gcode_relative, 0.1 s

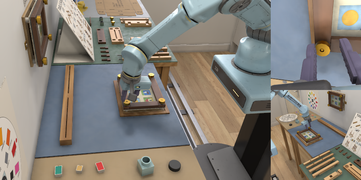R 598 103 62, 16 -11 -98, -97 -18 -14, 34. Base. Camera 718 886 640, -16 -81 -56, -99 16 6

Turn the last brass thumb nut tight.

G91 G1 X-5.7 Y-2.3 Z0.0
